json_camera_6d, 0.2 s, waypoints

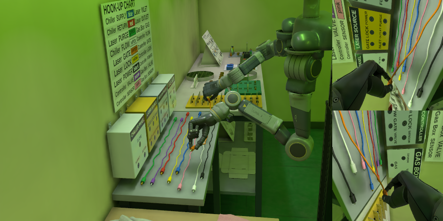R 232 -62 1933, -1 43 90, -99 9 -6, 2, tips 14 34 125, 16 57 126, 6 45 62, -10 43 56, -22 42 50. L 110 140 1398, -29 90 -33, 88 12 -47, 2, tips 14 -35 124, 16 -58 126, 7 -45 62, -10 -43 56, -22 -42 51. Base. Camera 730, -8 -94 -34
{"right": {"position": [0.232, -0.062, 1.933], "rotation": [0.103, 0.899, -0.426, -0.995, 0.087, -0.057], "gripper": 0.002, "thumb": [0.014, 0.034, 0.125], "index": [0.016, 0.057, 0.126], "middle": [0.006, 0.045, 0.062], "ring": [-0.010, 0.043, 0.056], "little": [-0.022, 0.042, 0.050]}, "left": {"position": [0.110, 0.140, 1.398], "rotation": [0.380, 0.426, 0.821, 0.877, 0.116, -0.466], "gripper": 0.002, "thumb": [0.014, -0.035, 0.124], "index": [0.016, -0.058, 0.126], "middle": [0.007, -0.045, 0.062], "ring": [-0.010, -0.043, 0.056], "little": [-0.022, -0.042, 0.051]}, "base": [0.000, 0.000, 0.000]}

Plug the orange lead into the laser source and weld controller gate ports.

{"right": {"position": [0.226, -0.075, 1.907], "rotation": [0.216, 0.883, -0.417, -0.970, 0.147, -0.191], "gripper": 0.001, "thumb": [0.018, 0.049, 0.120], "index": [0.018, 0.044, 0.121], "middle": [0.006, 0.045, 0.063], "ring": [-0.010, 0.043, 0.056], "little": [-0.022, 0.042, 0.050]}, "left": {"position": [0.109, 0.107, 1.393], "rotation": [0.478, 0.435, 0.763, 0.796, 0.153, -0.585], "gripper": 0.000, "thumb": [0.016, -0.048, 0.120], "index": [0.019, -0.043, 0.121], "middle": [0.007, -0.045, 0.062], "ring": [-0.010, -0.044, 0.056], "little": [-0.022, -0.042, 0.051]}, "base": [0.000, 0.000, 0.000]}
